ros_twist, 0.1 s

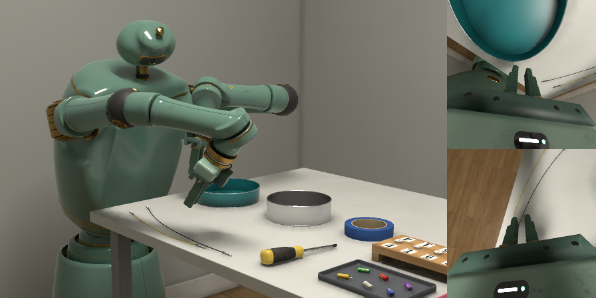R 622 -258 92, -55 -9 -83, -32 94 12, 15. L 395 -14 89, -16 -9 -98, 39 -92 2, 15. Camera 1760 -1430 524, -65 73 -19, 75 66 -1

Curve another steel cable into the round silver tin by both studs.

right_twist: {linear: {x: 0.056, y: -0.109, z: -0.002}, angular: {x: 0.00, y: -0.13, z: 1.75}}
right_gripper: {position: 0.018}
left_twist: {linear: {x: -0.178, y: -0.139, z: -0.002}, angular: {x: 0.01, y: 0.06, z: -0.64}}
left_gripper: {position: 0.018}
